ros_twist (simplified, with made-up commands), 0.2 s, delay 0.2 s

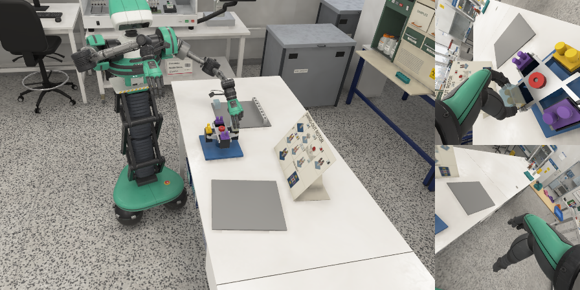R 557 -44 454, 0 0 -100, 100 0 0, 96, tips 15 -12 123, 21 106 124, 4 106 125, -13 107 122, -28 104 102. L 578 384 162, 6 22 -97, -96 27 0, 48, tips 14 -13 124, 24 -76 126, 6 -77 125, -10 -43 56, -22 -42 51. Base. Camera 1930 -483 1245, -69 39 -61, 46 89 5

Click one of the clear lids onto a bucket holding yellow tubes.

right_twist: {linear: {x: 0.000, y: 0.000, z: 0.000}, angular: {x: 0.00, y: 0.00, z: 0.00}}
right_gripper: {position: 0.096}
right_thumb: {thumb_x: 0.000, thumb_y: 0.000, thumb_z: 0.000}
right_index: {index_x: 0.000, index_y: 0.000, index_z: 0.000}
right_middle: {middle_x: 0.000, middle_y: 0.000, middle_z: 0.000}
right_ring: {ring_x: 0.000, ring_y: 0.000, ring_z: 0.000}
right_little: {little_x: 0.000, little_y: 0.000, little_z: 0.000}
left_twist: {linear: {x: -0.001, y: 0.006, z: 0.076}, angular: {x: 0.01, y: -0.02, z: 0.02}}
left_gripper: {position: 0.054}
left_thumb: {thumb_x: 0.001, thumb_y: 0.012, thumb_z: 0.000}
left_index: {index_x: 0.001, index_y: -0.011, index_z: 0.000}
left_middle: {middle_x: 0.000, middle_y: -0.011, middle_z: 0.001}
left_ring: {ring_x: 0.000, ring_y: 0.000, ring_z: 0.000}
left_little: {little_x: 0.000, little_y: 0.000, little_z: 0.000}
cmd_vel: {linear: {x: 0.000, y: 0.000}, angular: {z: 0.00}}
